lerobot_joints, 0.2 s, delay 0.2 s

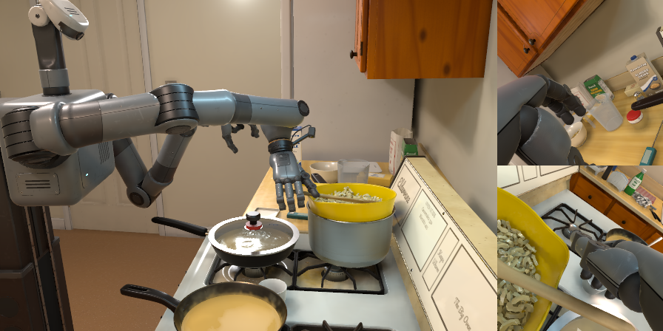R joints 101 16 -99 45 -92 98 -41, 635 -7 1097, 15 6 -99, -1 -100 -6, 0, tips 67 95 79, 27 81 105, 6 84 111, -16 79 105. L joints 11 14 -19 139 -35 -99 38, 492 263 1204, 41 24 -88, -74 -46 -48, 65, tips 17 -6 124, 27 -87 124, 6 -88 125, -13 -40 67. Torso joints 770. Base. Camera 568 -1065 1507, -5 96 -28, 100 4 -3
{"right_j1.pos": 101.0, "right_j2.pos": 16.0, "right_j3.pos": -98.9, "right_j4.pos": 45.3, "right_j5.pos": -92.4, "right_j6.pos": 98.4, "right_j7.pos": -40.9, "right_grip.pos": 0, "right_thumb_x.pos": 67.1, "right_thumb_y.pos": 94.8, "right_thumb_z.pos": 79.3, "right_index_x.pos": 27.2, "right_index_y.pos": 80.8, "right_index_z.pos": 104.8, "right_middle_x.pos": 5.6, "right_middle_y.pos": 84.2, "right_middle_z.pos": 110.6, "right_ring_x.pos": -15.8, "right_ring_y.pos": 79.1, "right_ring_z.pos": 105.2, "left_j1.pos": 11.0, "left_j2.pos": 14.2, "left_j3.pos": -19.2, "left_j4.pos": 139.2, "left_j5.pos": -34.8, "left_j6.pos": -99.5, "left_j7.pos": 38.3, "left_grip.pos": 68, "left_thumb_x.pos": 16.9, "left_thumb_y.pos": -6.1, "left_thumb_z.pos": 123.9, "left_index_x.pos": 27.2, "left_index_y.pos": -87.1, "left_index_z.pos": 124.5, "left_middle_x.pos": 5.6, "left_middle_y.pos": -87.8, "left_middle_z.pos": 124.8, "left_ring_x.pos": -13.1, "left_ring_y.pos": -40.2, "left_ring_z.pos": 66.8, "t1.pos": 769.8, "forward.pos": 0.0, "left.pos": 0.0, "turn_left.pos": 0.0}

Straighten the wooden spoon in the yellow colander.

{"right_j1.pos": 100.7, "right_j2.pos": 10.2, "right_j3.pos": -98.6, "right_j4.pos": 38.7, "right_j5.pos": -92.4, "right_j6.pos": 98.8, "right_j7.pos": -42.3, "right_grip.pos": 0, "right_thumb_x.pos": 67.1, "right_thumb_y.pos": 94.8, "right_thumb_z.pos": 79.3, "right_index_x.pos": 26.8, "right_index_y.pos": 81.4, "right_index_z.pos": 104.2, "right_middle_x.pos": 5.6, "right_middle_y.pos": 84.4, "right_middle_z.pos": 110.6, "right_ring_x.pos": -16.2, "right_ring_y.pos": 79.1, "right_ring_z.pos": 105.2, "left_j1.pos": 11.0, "left_j2.pos": 14.2, "left_j3.pos": -19.3, "left_j4.pos": 139.2, "left_j5.pos": -34.8, "left_j6.pos": -99.5, "left_j7.pos": 38.3, "left_grip.pos": 67, "left_thumb_x.pos": 17.0, "left_thumb_y.pos": -6.2, "left_thumb_z.pos": 124.0, "left_index_x.pos": 27.6, "left_index_y.pos": -86.8, "left_index_z.pos": 125.3, "left_middle_x.pos": 5.6, "left_middle_y.pos": -87.3, "left_middle_z.pos": 125.1, "left_ring_x.pos": -13.3, "left_ring_y.pos": -39.7, "left_ring_z.pos": 67.3, "t1.pos": 769.8, "forward.pos": 0.0, "left.pos": 0.0, "turn_left.pos": 0.0}
